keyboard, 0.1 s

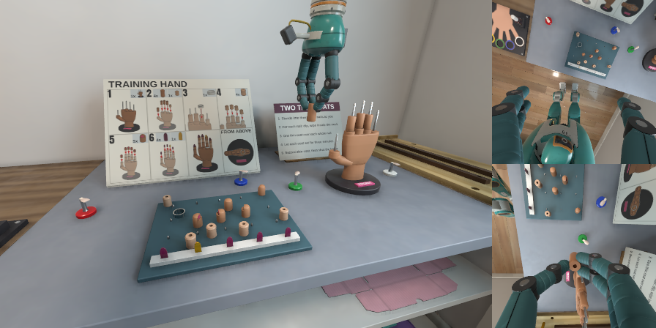R 140 45 448, -2 100 3, -31 -4 95, 9, tips 0 -15 145, 12 11 147, -12 12 147. L -95 -140 228, 0 100 0, 88 0 47, 126, tips 0 75 145, 12 -74 147, -12 -74 147. Base. Head -28 22. Camera 265, 0 37 93, 100 0 0

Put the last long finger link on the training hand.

R> d21 f4 w11 x9
